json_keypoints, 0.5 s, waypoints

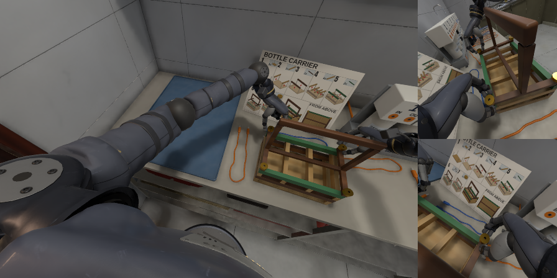R 613 -297 136, -7 26 -96, 97 23 0, 26, tips 15 26 125, 24 66 126, 6 67 126, -10 41 56, -22 40 52. L 593 -30 138, -27 -5 -96, -20 98 1, 26, tips 15 -25 124, 24 -66 126, 7 -67 125, -10 -42 56, -22 -42 51. Base. Head 25 55. Camera 115 29 643, 52 24 -82, 42 -91 0
{"right": {"points": [620.6, -328.6, 251.9, 590.4, -302.3, 136.5, 635.1, -291.8, 136.3], "thumb": [14.7, 25.5, 124.5], "index": [24.3, 66.0, 125.9], "middle": [6.5, 66.9, 125.6], "ring": [-10.0, 41.4, 56.2], "little": [-22.2, 40.4, 51.5]}, "left": {"points": [625.6, -23.9, 253.2, 588.2, -7.0, 138.1, 597.4, -52.1, 137.7], "thumb": [15.2, -25.3, 124.4], "index": [24.2, -66.0, 126.0], "middle": [6.7, -66.7, 125.2], "ring": [-9.6, -41.5, 56.3], "little": [-21.8, -41.7, 51.2]}, "base": [0.0, 0.0, 0.000], "head": [0.429, 0.961]}

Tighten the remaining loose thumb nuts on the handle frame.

{"right": {"points": [644.6, -310.3, 251.9, 602.9, -319.2, 136.8, 626.4, -273.0, 136.4], "thumb": [14.8, 23.5, 124.5], "index": [23.4, 69.9, 125.9], "middle": [6.5, 70.5, 125.6], "ring": [-9.9, 40.2, 63.2], "little": [-21.5, 39.2, 57.7]}, "left": {"points": [607.5, -0.1, 252.1, 568.8, -15.8, 136.8, 612.9, -41.2, 136.6], "thumb": [15.2, -23.1, 124.4], "index": [24.2, -69.6, 125.0], "middle": [6.6, -69.4, 125.2], "ring": [-9.6, -40.5, 62.4], "little": [-20.7, -38.9, 57.5]}, "head": [0.431, 0.959]}
